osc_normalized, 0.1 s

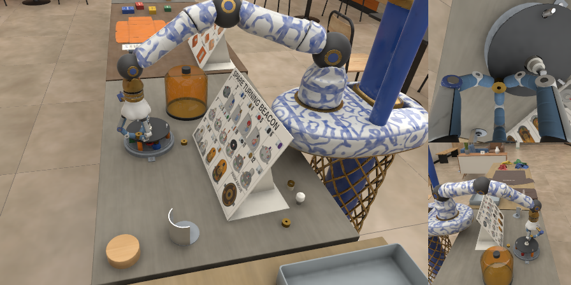R 655 -64 69, -1 1 -100, -100 0 1, 19, tips 0 -19 132, 15 8 132, -15 8 132. Base. Camera 635 848 722, -20 -77 -60, -97 23 4

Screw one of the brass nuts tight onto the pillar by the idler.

[0.001, 0.000, -0.003, 0.000, 0.000, 0.000, 0.94, 0.000, 0.000, 0.000, 0.000, 0.000, 0.000, 0.000, 0.000, 0.000, 0.000, 0.000, 0.000]
